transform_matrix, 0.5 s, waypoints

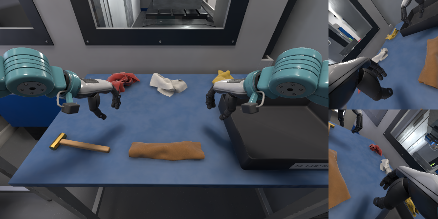R 544 -164 131, 8 5 -100, 88 47 9, 36, tips 15 21 124, 21 72 125, 4 73 125. L 548 171 129, 8 -5 -100, -84 53 -10, 36, tips 15 -22 124, 21 -72 126, 4 -72 126. Base. Head 0 43. Camera 198 0 457, 73 0 -68, 0 -100 0
right matrix: -0.473 0.877 0.078 0.544 0.881 0.471 0.046 -0.164 0.003 0.091 -0.996 0.131; gripper: 0.036; thumb: 0.015 0.021 0.124; index: 0.021 0.072 0.125; middle: 0.004 0.073 0.125
left matrix: -0.530 -0.844 0.080 0.548 -0.848 0.527 -0.053 0.171 0.003 -0.096 -0.995 0.129; gripper: 0.036; thumb: 0.015 -0.022 0.124; index: 0.021 -0.072 0.126; middle: 0.004 -0.072 0.126
base: 0.000 0.000 0.000
head: -0.001 0.749

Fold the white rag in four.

right matrix: -0.500 0.863 0.079 0.548 0.866 0.498 0.048 -0.173 0.002 0.092 -0.996 0.134
left matrix: -0.500 -0.862 0.080 0.548 -0.866 0.498 -0.044 0.168 -0.002 -0.092 -0.996 0.132; thumb: 0.015 -0.021 0.124
head: -0.003 0.749
